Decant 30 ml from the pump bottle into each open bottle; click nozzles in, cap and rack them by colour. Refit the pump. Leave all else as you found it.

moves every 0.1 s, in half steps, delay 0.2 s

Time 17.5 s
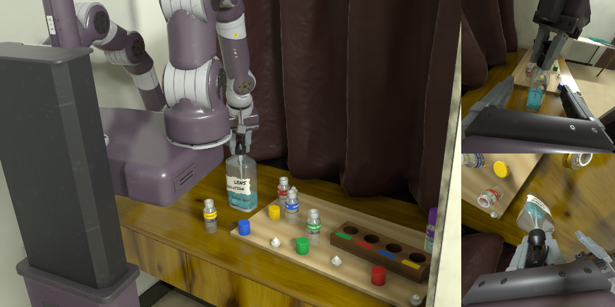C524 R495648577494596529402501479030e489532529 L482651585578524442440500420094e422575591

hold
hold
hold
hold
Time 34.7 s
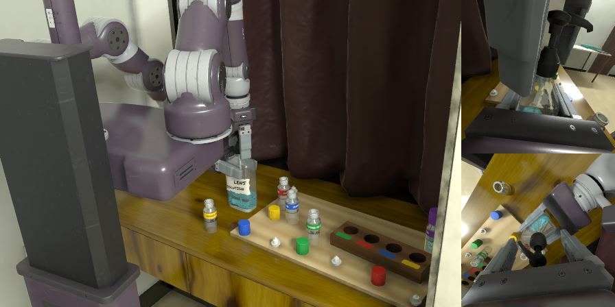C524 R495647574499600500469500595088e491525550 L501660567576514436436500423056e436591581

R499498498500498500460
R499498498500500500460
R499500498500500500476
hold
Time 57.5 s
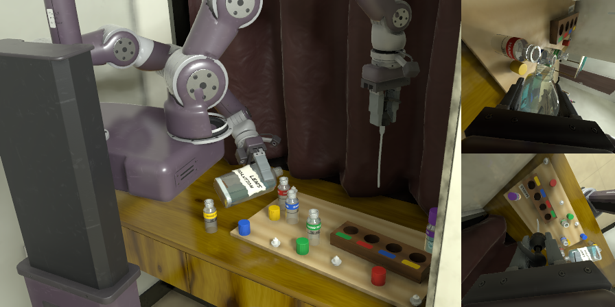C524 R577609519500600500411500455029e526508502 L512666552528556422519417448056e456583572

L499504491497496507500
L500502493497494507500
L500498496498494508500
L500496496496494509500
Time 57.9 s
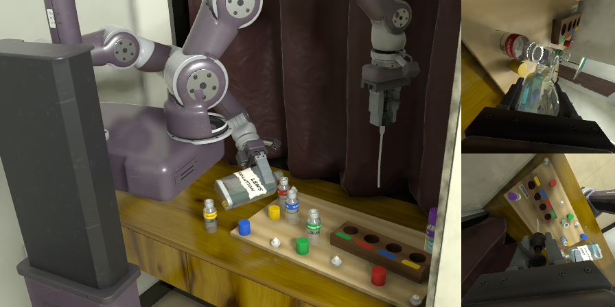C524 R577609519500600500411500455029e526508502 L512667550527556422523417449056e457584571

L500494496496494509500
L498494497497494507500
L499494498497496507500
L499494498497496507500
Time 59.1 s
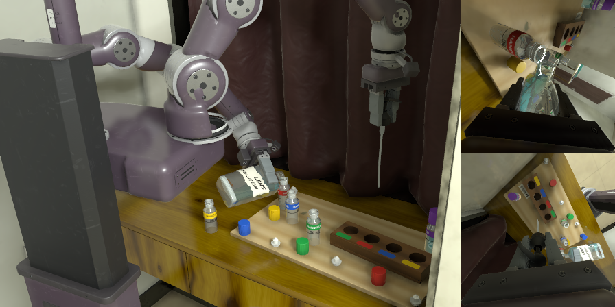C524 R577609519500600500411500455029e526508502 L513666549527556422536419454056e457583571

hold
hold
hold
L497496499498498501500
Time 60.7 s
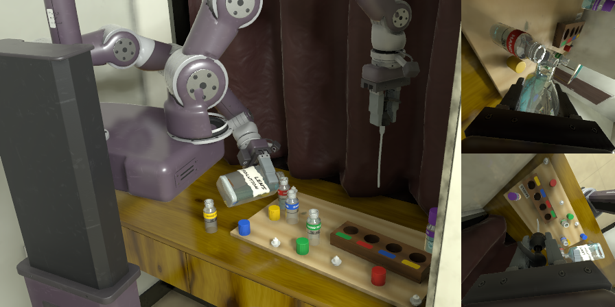C524 R577609519500600500411500455029e526508502 L513666549527556422537419454056e458582570

L497498499499500498500
L496500500500502496500
L494500501501504495500
L494500501503504493500
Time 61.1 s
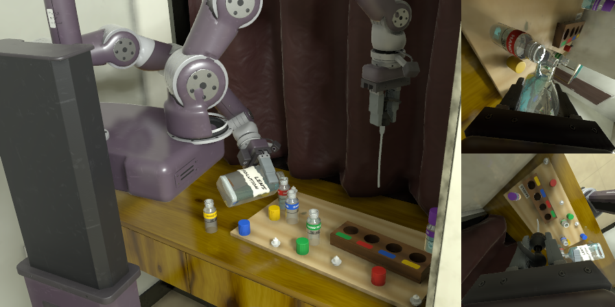C524 R577609519500600500411500455029e526508502 L513666549528556422536419455056e458582570

L496500500503506493500
L496500500503506493500
L497500502502506492500
L495500503502504492500
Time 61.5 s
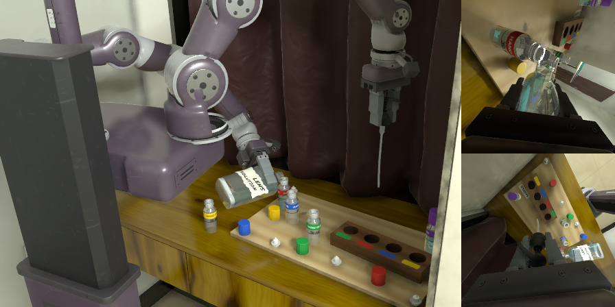C524 R577609519500600500411500455029e526508502 L513667549527556422530418451056e457583571

L496500500501504495500
L496500500501504497500
L497498499501502497500
hold
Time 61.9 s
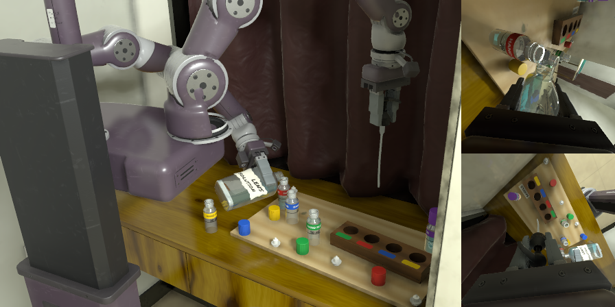C524 R577609519500600500411500455029e526508502 L513667550527556422524417449056e457584571

hold
hold
hold
hold
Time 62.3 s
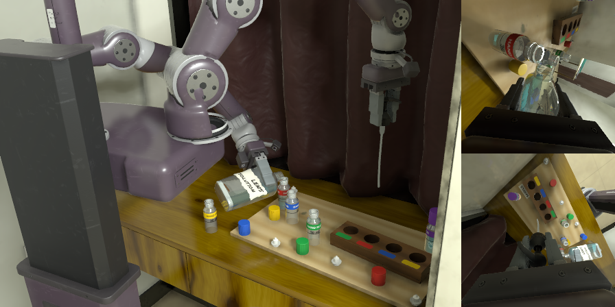C524 R577609519500600500411500455029e526508502 L513668550528556422524417449056e457584571

hold
hold
hold
hold
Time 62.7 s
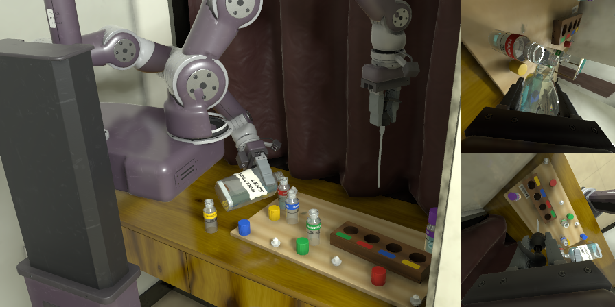C524 R577609519500600500411500455029e526508502 L513667550528556422524417449056e457584571

hold
hold
hold
hold
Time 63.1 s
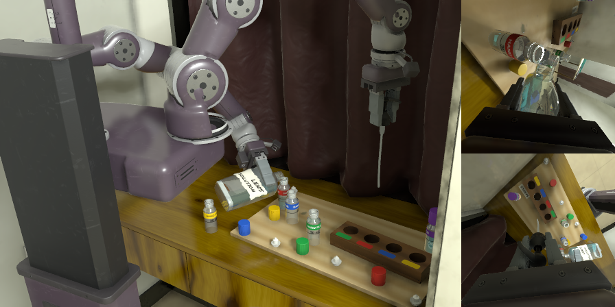C524 R577609519500600500411500455029e526508502 L513667550528556422524417449056e457584571

hold
hold
hold
hold
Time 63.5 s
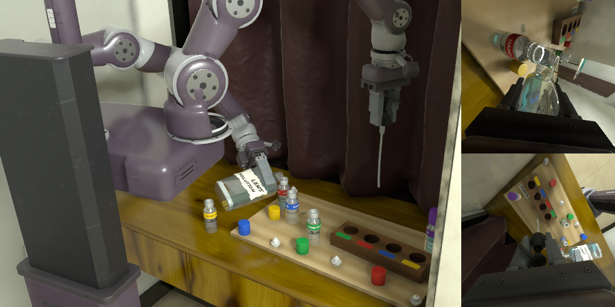C524 R577609519500600500411500455029e526508502 L513667550528556422524417449056e457584571

hold
hold
hold
hold
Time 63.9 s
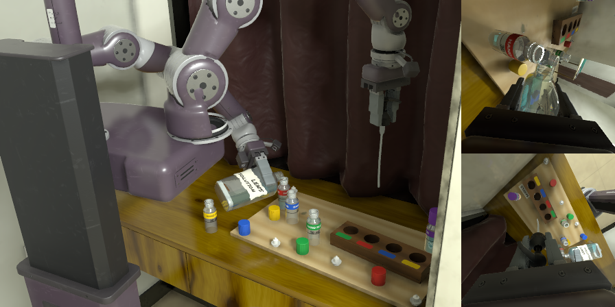C524 R577609519500600500411500455029e526508502 L513667550528556422524417449056e457584571

hold
hold
hold
hold
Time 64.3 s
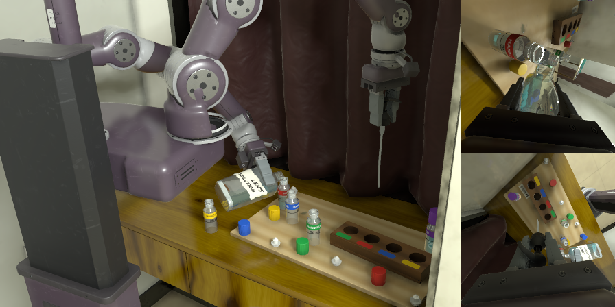C524 R577609519500600500411500455029e526508502 L513667550528556422524417449056e457584571

hold
hold
hold
hold
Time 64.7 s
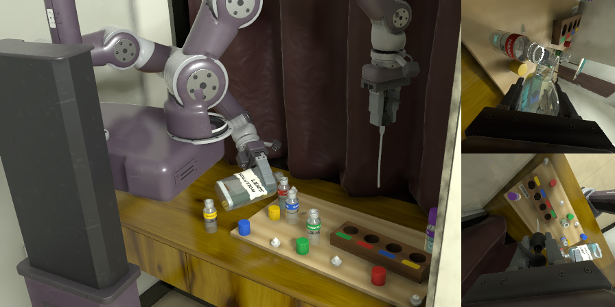C524 R577609519500600500411500455029e526508502 L513667550528556422524417449056e457584571

hold
hold
hold
hold
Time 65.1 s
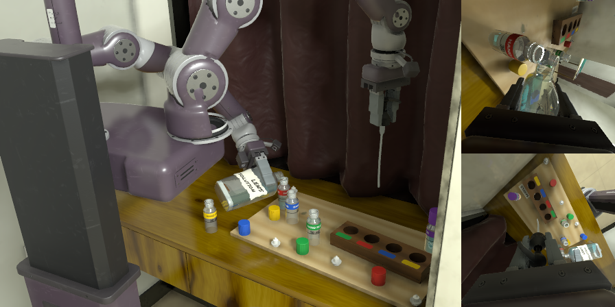C524 R577609519500600500411500455029e526508502 L513667550528556422524417449056e457584571

hold
hold
hold
hold
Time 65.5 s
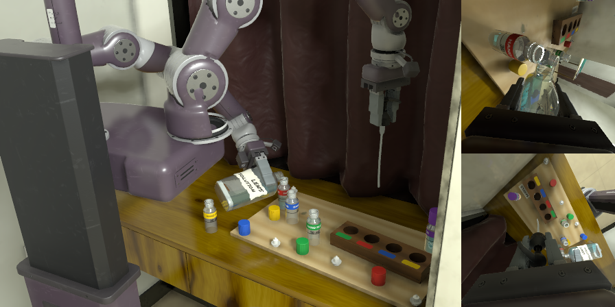C524 R577609519500600500411500455029e526508502 L513667550528556422524417449056e457584571

hold
hold
hold
hold
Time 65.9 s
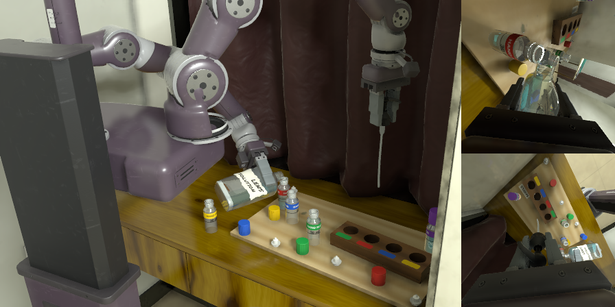C524 R577609519500600500411500455029e526508502 L513667550528556422524417449056e457584571

hold
hold
hold
hold
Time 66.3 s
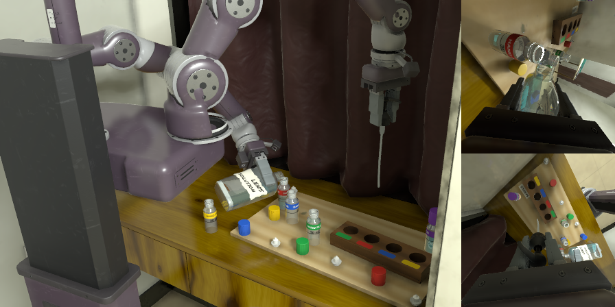C524 R577609519500600500411500455029e526508502 L513667550528556422524417449056e457584571

hold
hold
hold
hold
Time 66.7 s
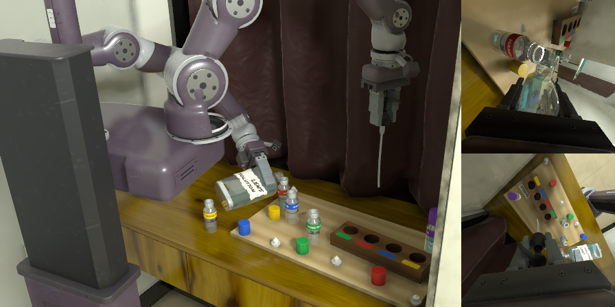C524 R577609519500600500411500455029e526508502 L513667550528556422524417449056e457584571

hold
hold
hold
hold
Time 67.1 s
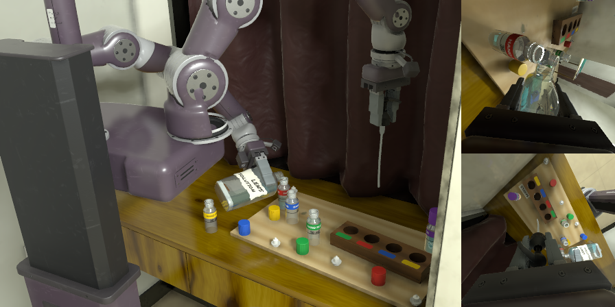C524 R577609519500600500411500455029e526508502 L513667550528556422524417449056e457584571

hold
hold
hold
hold
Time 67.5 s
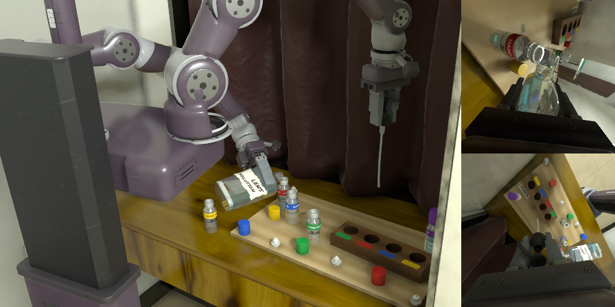C524 R577609519500600500411500455029e526508502 L513667550528556422524417449056e457584571

hold
hold
hold
hold
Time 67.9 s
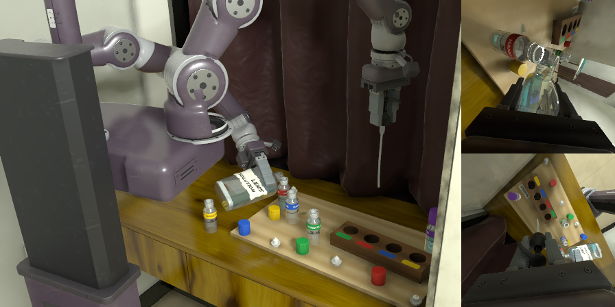C524 R577609519500600500411500455029e526508502 L513667550528556422524417449056e457584571

hold
hold
hold
hold
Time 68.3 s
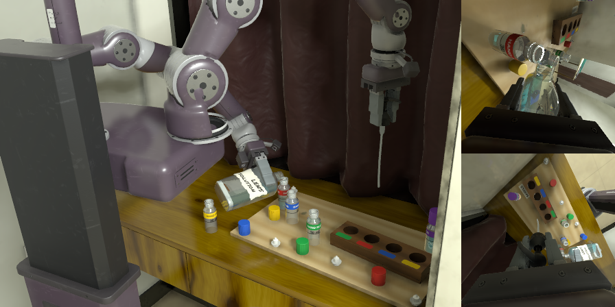C524 R577609519500600500411500455029e526508502 L513667550528556422524417449056e457584571

hold
hold
hold
hold
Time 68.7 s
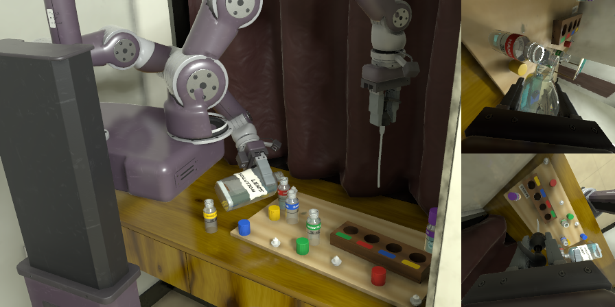C524 R577609519500600500411500455029e526508502 L513667550528556422524417449056e457584571

hold
hold
hold
hold
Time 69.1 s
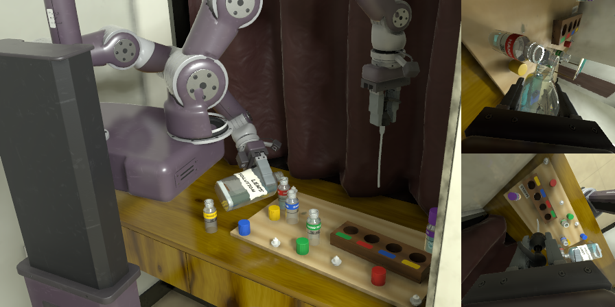C524 R577609519500600500411500455029e526508502 L513667550528556422524417449056e457584571

hold
hold
L497496499499500503500
L497496499499498503500
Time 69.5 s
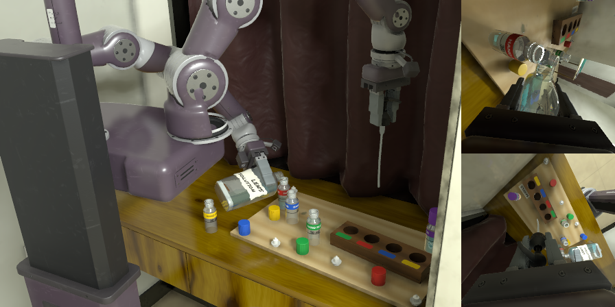C524 R577609519500600500411500455029e526508502 L513667550528556422524417449056e457584571

L499496498498496504500
L498496497499496505500
L498494497499496505500
L498494497497496507500
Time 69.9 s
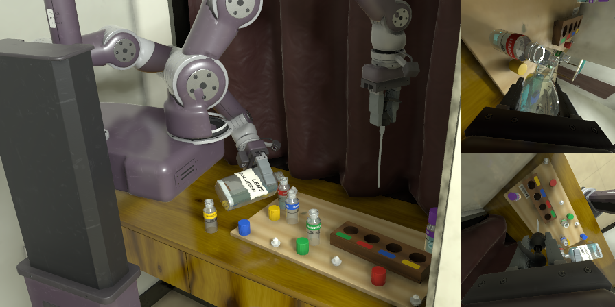C524 R577609519500600500411500455029e526508502 L513667550528556422527417450056e457584571

L499494498497496507500
L499494498497496507500
L499494498497496507500
L498494497499496505500
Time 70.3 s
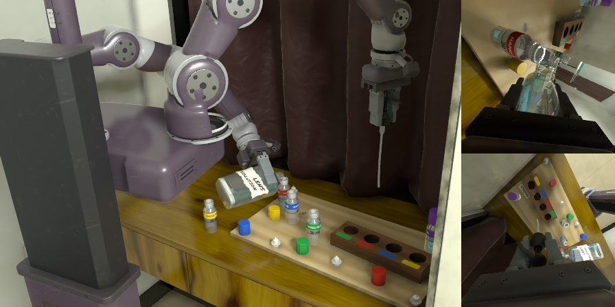C524 R577609519500600500411500455029e526508502 L513666549527556422532418453056e457583571

L498494497498496504500
hold
L497498499499498503500
hold
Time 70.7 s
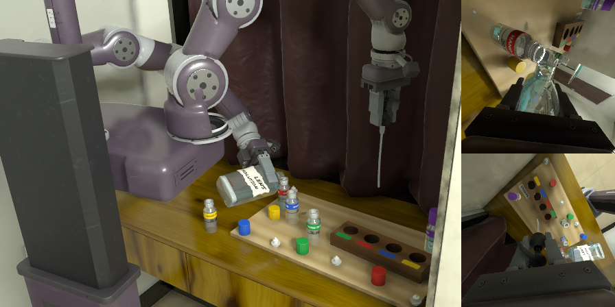C524 R577609519500600500411500455029e526508502 L513666549528556422536418455056e458582571

L499496498
hold
hold
hold
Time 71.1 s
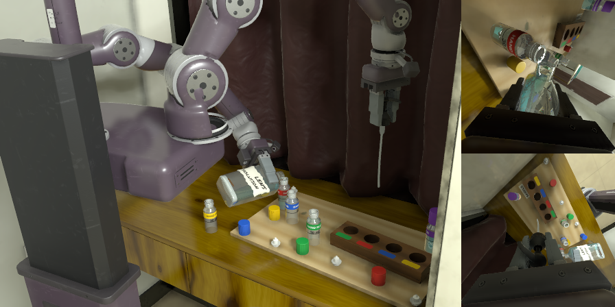C524 R577609519500600500411500455029e526508502 L514666549527556422537419455056e458582571

hold
hold
hold
hold
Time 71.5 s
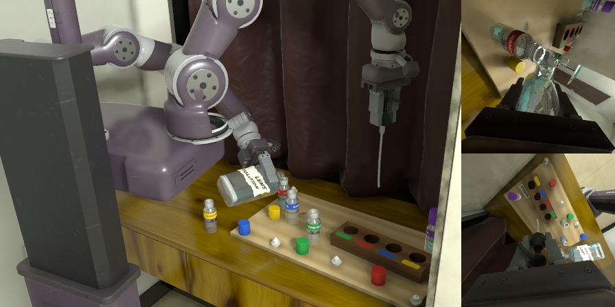C524 R577609519500600500411500455029e526508502 L514666549528556422537419455056e458582570

hold
hold
L496498500501502497500
L496500500501504495500
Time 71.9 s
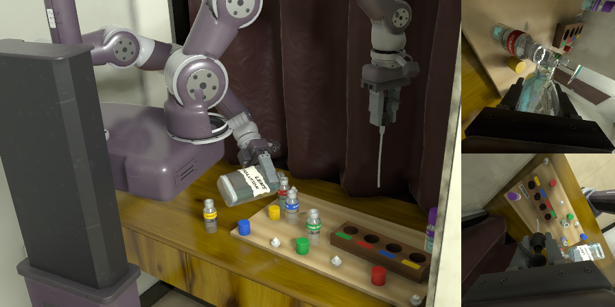C524 R577609519500600500411500455029e526508502 L514666549527556422537419455056e458582570

L494502501501506495500
L494502501503506493500
L496500500502504492500
L496500500502504492500
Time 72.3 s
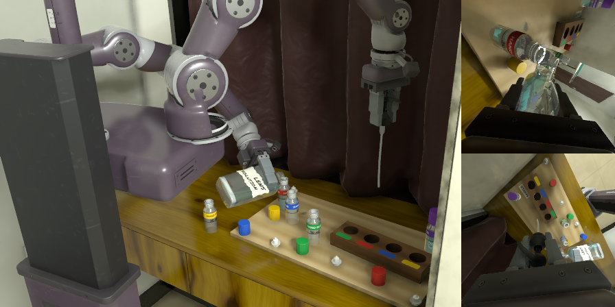C524 R577609519500600500411500455029e526508502 L513667549527556422533418453056e457583571

L496500500503506493500
L497500502501504495500
L497498502501504495500
L496498500501502497500
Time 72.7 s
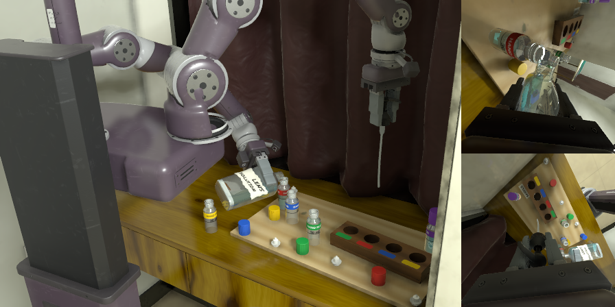C524 R577609519500600500411500455029e526508502 L513667549527556422526418450056e457584571

hold
hold
hold
hold
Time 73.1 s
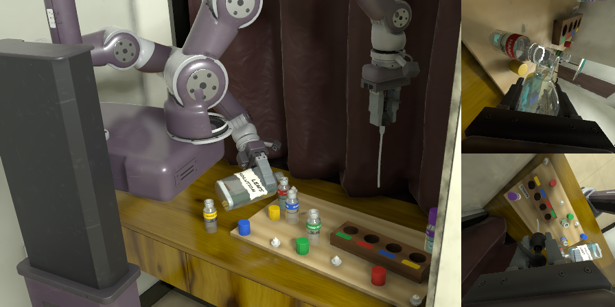C524 R577609519500600500411500455029e526508502 L513667550527556422524417449056e457584571

hold
hold
hold
hold
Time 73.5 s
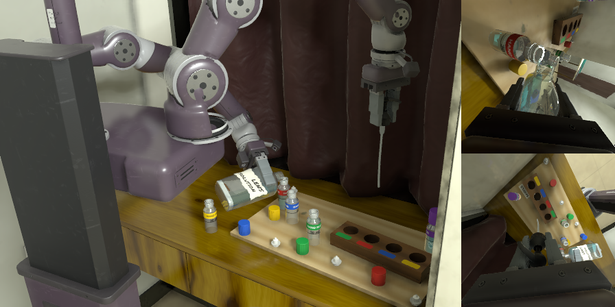C524 R577609519500600500411500455029e526508502 L513667550527556422524417449056e457584571

hold
hold
hold
hold
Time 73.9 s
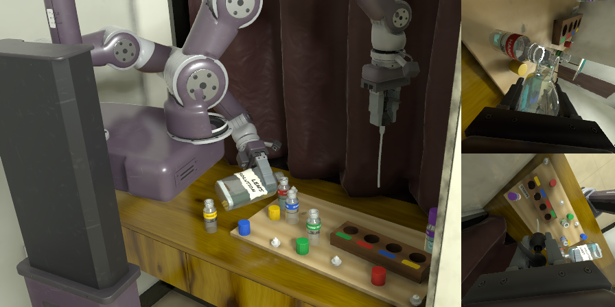C524 R577609519500600500411500455029e526508502 L513667550527556422524417449056e457584571

hold
hold
hold
hold
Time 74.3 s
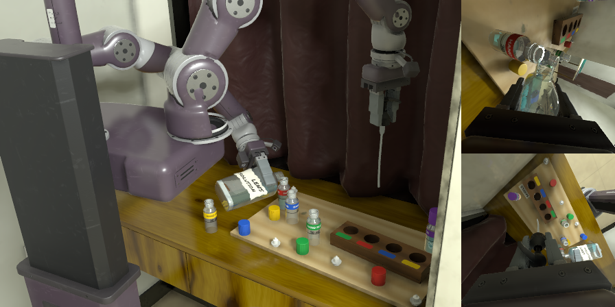C524 R577609519500600500411500455029e526508502 L513667550527556422524417449056e457584571

hold
hold
hold
hold
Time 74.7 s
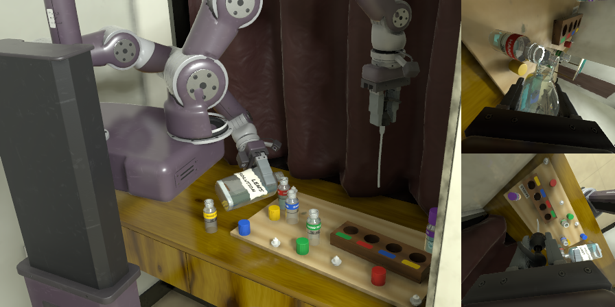C524 R577609519500600500411500455029e526508502 L513667550527556422524417449056e457584571

hold
hold
hold
hold
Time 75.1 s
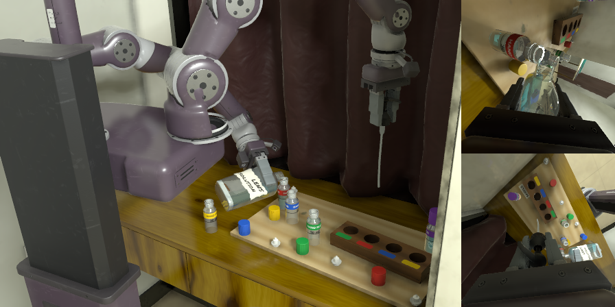C524 R577609519500600500411500455029e526508502 L513667550527556422524417449056e457584571

hold
hold
hold
hold
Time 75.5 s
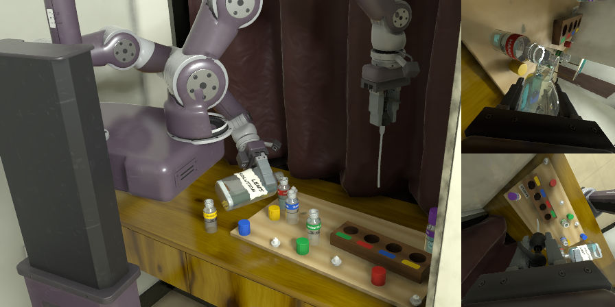C524 R577609519500600500411500455029e526508502 L513667550527556422524417449056e457584571

hold
hold
hold
hold
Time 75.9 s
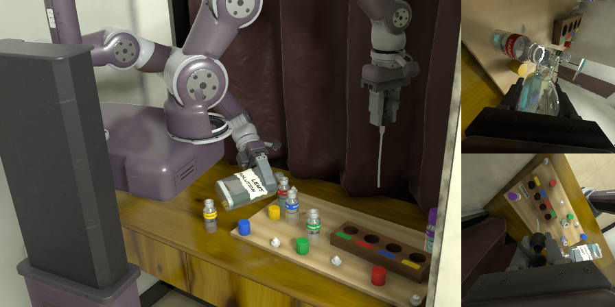C524 R577609519500600500411500455029e526508502 L513667550527556422524417449056e457584571

hold
hold
hold
hold
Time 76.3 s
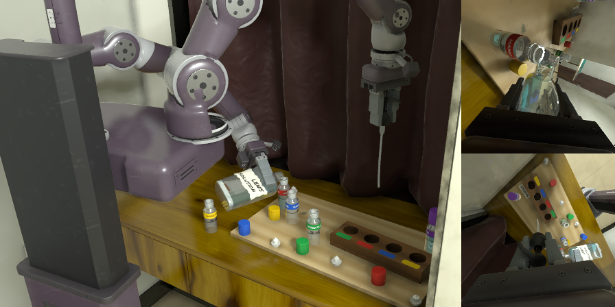C524 R577609519500600500411500455029e526508502 L513667550527556422524417449056e457584571

hold
hold
hold
hold
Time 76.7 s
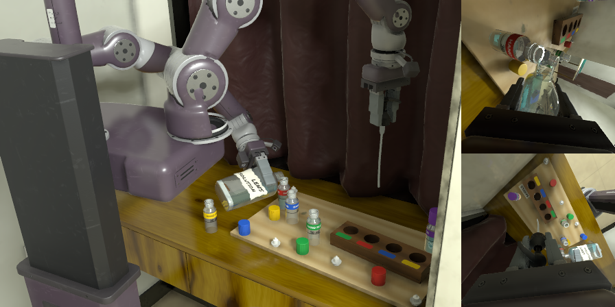C524 R577609519500600500411500455029e526508502 L513667550527556422524417449056e457584571

hold
hold
hold
hold
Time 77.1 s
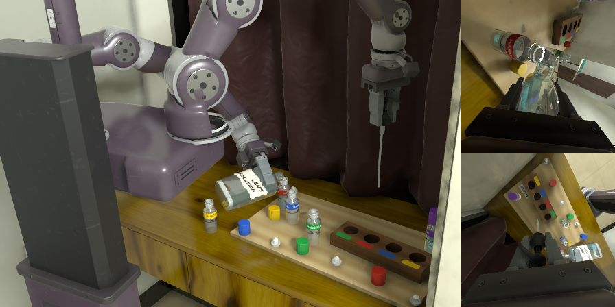C524 R577609519500600500411500455029e526508502 L513667550527556422524417449056e457584571

hold
hold
hold
hold
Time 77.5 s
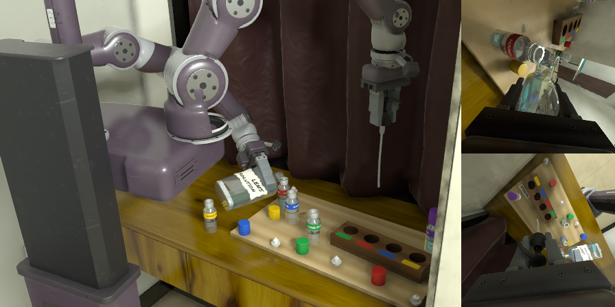C524 R577609519500600500411500455029e526508502 L513667550527556422524417449056e457584571

hold
hold
hold
hold
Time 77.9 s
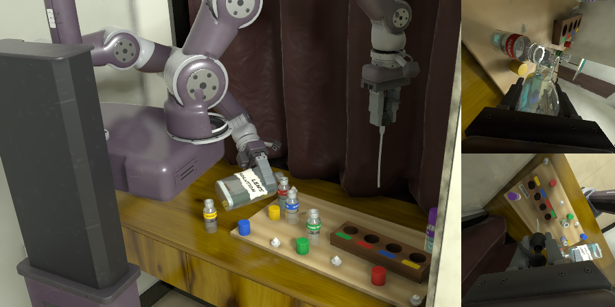C524 R577609519500600500411500455029e526508502 L513667550527556422524417449056e457584571

hold
hold
hold
hold
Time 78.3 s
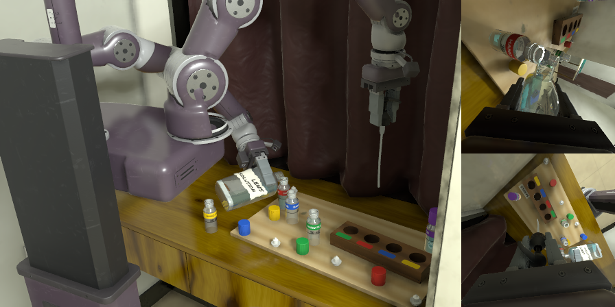C524 R577609519500600500411500455029e526508502 L513667550527556422524417449056e457584571

hold
hold
hold
hold
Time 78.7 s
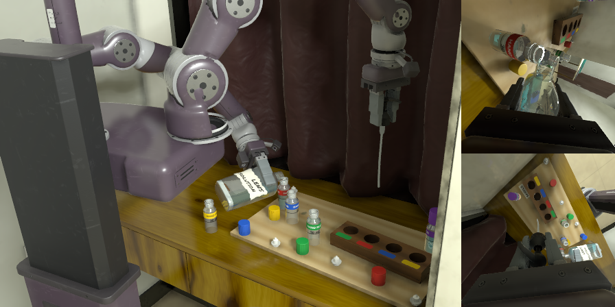C524 R577609519500600500411500455029e526508502 L513667550527556422524417449056e457584571

Re495512499 L496486500501502497500
L495476499
L496474493501504497500
L497476488502504496500
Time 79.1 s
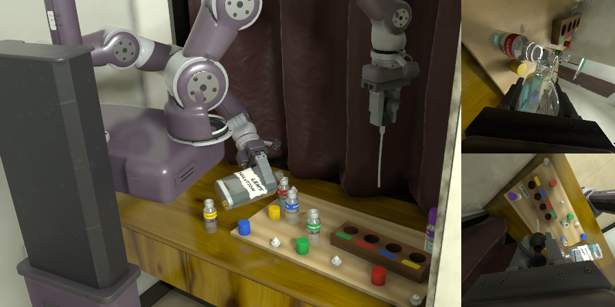C524 R577610519500600500411500455029e525509502 L513666550528556422523417449056e457583571

L498484478
L500486469501502497500
L503488458
L504490453499502498500
